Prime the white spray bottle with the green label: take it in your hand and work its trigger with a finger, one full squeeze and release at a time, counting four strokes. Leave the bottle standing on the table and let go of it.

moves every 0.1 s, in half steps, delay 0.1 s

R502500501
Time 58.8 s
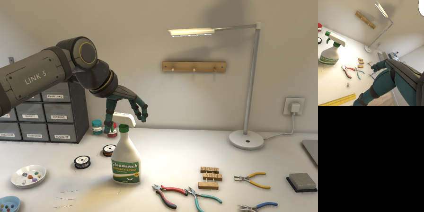C524 R479582406500600500577500564081t513490603i518589604m503590605e423553321

R503502499498498499500
R506514496489492496500
R511534491472480489500
R518558485452464480500e525494514
R525582476428444470500e537492523
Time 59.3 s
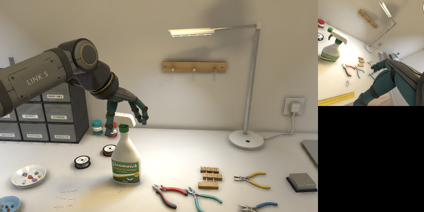C524 R479585405503600493574502568081t513490603i518589604m503590605e424552321

R531600468403424462500e546490532
R539608464380404456500e550490546
R542606468359384449500e550492560
R545594479338368447500e547496574
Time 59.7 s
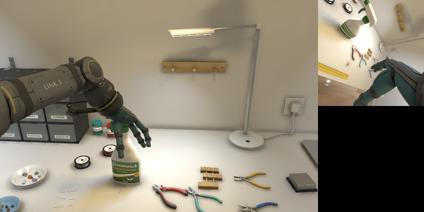C524 R485599399532583454546529584081t513490603i518589604m503590605e429551325

R540576499321356441500
R531554527307350439500
R514536561300348435500
R488526593296354429500e498518602
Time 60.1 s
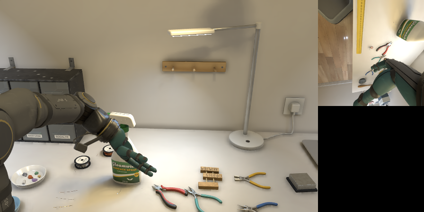C524 R493608399587514453511587547081t513490603i518589604m503590605e436551336

R455524618299362421500e482522599
R423526633307372414500e465528594
R394532631324384408500e454530582
R377540619343398407500e450530570
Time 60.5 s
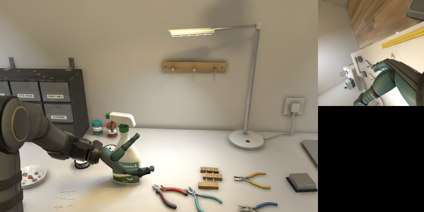C524 R487611418587468537544583467081t513490603i518589604m503590605e435554352

R372546601367412410500e450528555
R380548578394428419500e454526544
R400542555421444434500
R426532535446460453500
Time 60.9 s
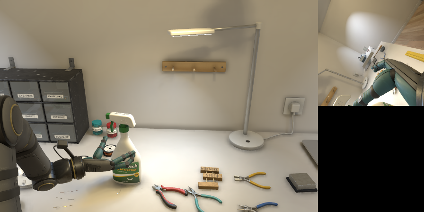C524 R467618435545483588588522459081t513490603i518589604m503590605e428558361

R456518517470476471500
hold
hold
hold
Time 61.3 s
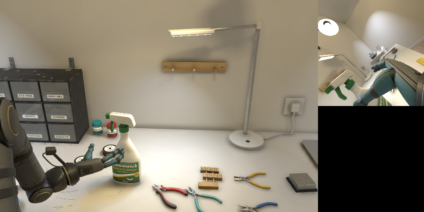C524 R459621439530493595595500470081t513490603i518589604m503590605e425560364

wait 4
R504498499
hold
hold
hold
R515502524500496500500
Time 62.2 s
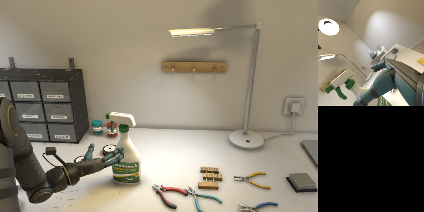C524 R459621439530493595595500470081t513490603i518589604m503590605e425560364

R527502553500492500500
R538502584500488500500
R540502602499488502500
R538498607
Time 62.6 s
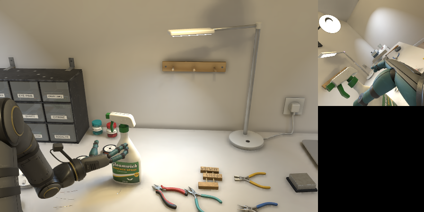C524 R462622447527493596596500473081t513490603i518589604m503590605e425561366

R533496604
R526494593
R523494577
R517494563
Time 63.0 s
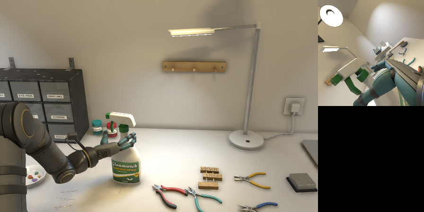C524 R466621462524493597597501476081t513490603i518589604m503590605e426566373

R514494547
R509496530
hold
hold
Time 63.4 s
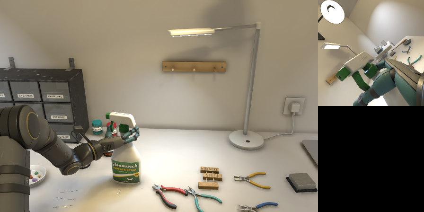C524 R468621469524493597597501476081t513489603i518589604m503590605e427570377

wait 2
R501496503i500498501m500497500
R498492506i500492501m500492500
R498490506i500489501m500488500
R499488504t500502501i500494501m500501500
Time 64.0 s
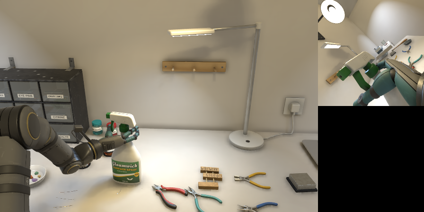C524 R468620470524493597597501476081t513489603i518586605m503586605e427570377

R499488502t500507502i500501501m500503500
R500488500501500498500t500514503i500498501m500502500
R496488501501500496500t501519504i500491502m500495501
R491486501500500494500i500488502
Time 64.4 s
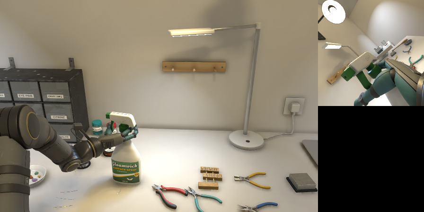C524 R468619471524493597597501476077t512494604i518582606m503585605e427569377

R484484503499500491500t502514502i500486500m500493500
R478480503497500489500t503510501i500487500
R471476505497500484500
R467468504495500482500t503510499i500492499m500497499
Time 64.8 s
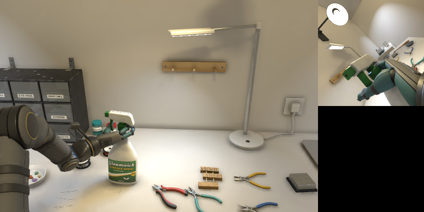C524 R466618471524492597597497476057t511505607i517572607m503577606e426570377

R467462506494500481500
R469458505495500484500t502510499i501492499m500497500
R478462503496500488500t502511499i501490499m500494500
R485468501497500491500t502509498i501493499
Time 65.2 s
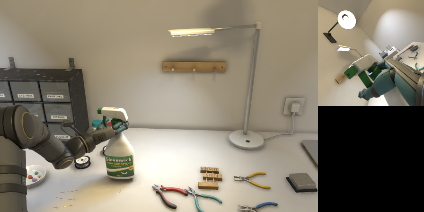C524 R461613472523492597596488476050t512509606i516569606m504574605e424569376

Rt501504499i501497500m500497500
Rt501499500i501500500m500501500
R501490498t500497500i502502500
Rt500498500i502501500m500502500
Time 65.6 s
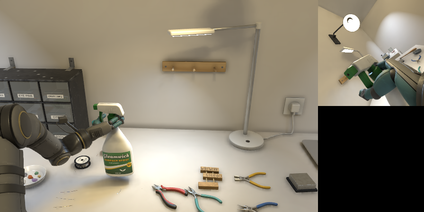C524 R459610473523492597596484476047t512510605i516568605m504570605e424568375

Rt501499500i502500500m500502500
Rt501499500i501501500
Rt501499500
Rm500501500
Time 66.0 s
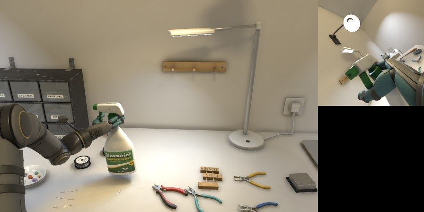C524 R459609473523492597596484476053t512505604i516570605m504572605e424568375

Rt500499500i502501500
R501496498
hold
Rt501500500i502501500
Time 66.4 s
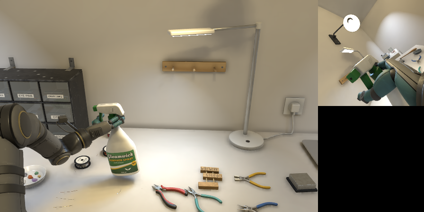C524 R459609473523492597596484476055t512504604i516571605m503573605e424568375

hold
Rm500501500
R501496498499500497500
hold
